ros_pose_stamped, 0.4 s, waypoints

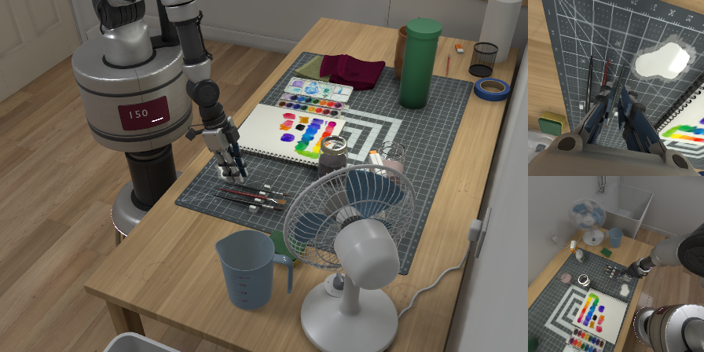R 465 186 56, 21 21 -96, -71 71 0, 16. Camera 1621 -114 1032, -73 24 -64, 34 94 -4
pose: {position: {x: 0.4651, y: 0.1861, z: 0.0557}, orientation: {x: -0.379, y: 0.913, z: 0.057, w: 0.138}}
gripper: {position: 0.0159}

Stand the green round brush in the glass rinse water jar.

pose: {position: {x: 0.4698, y: 0.1928, z: 0.0584}, orientation: {x: -0.379, y: 0.913, z: 0.059, w: 0.142}}
